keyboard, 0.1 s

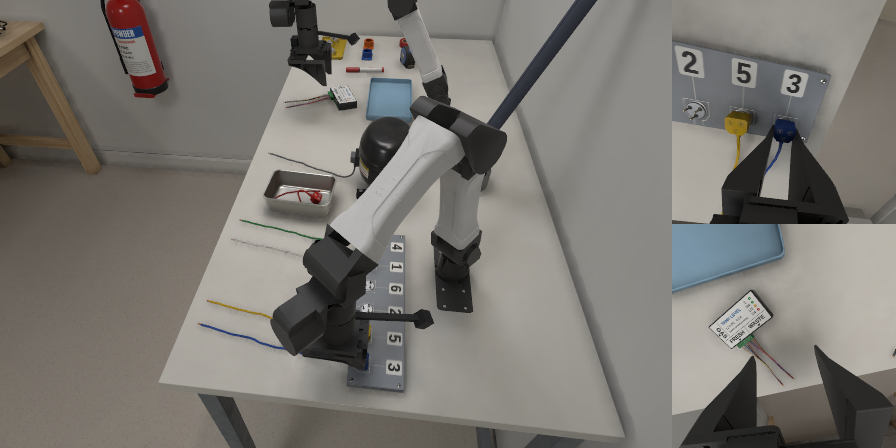R -32 581 1170, 5 100 -3, -18 -2 -98, 75. L 38 667 331, -1 100 1, -13 1 -99, 24. Camera 700, -1 72 70, 100 1 0

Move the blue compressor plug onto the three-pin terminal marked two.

L> x10
